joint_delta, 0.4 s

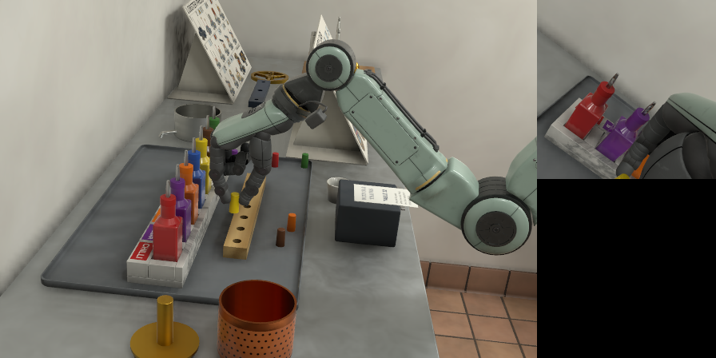R joints 10 26 107 7 -92 -7, 696 -65 122, 6 1 -100, 100 0 6, 1, tips 19 40 148, 22 68 150, 8 53 79, -14 50 71. Torso joints 679. Base. Camera 567 944 594, 7 -91 -40, -99 -10 6

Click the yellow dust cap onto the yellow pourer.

R600614395557478429499t501509498i501491497m500501497r500501497 B500500500
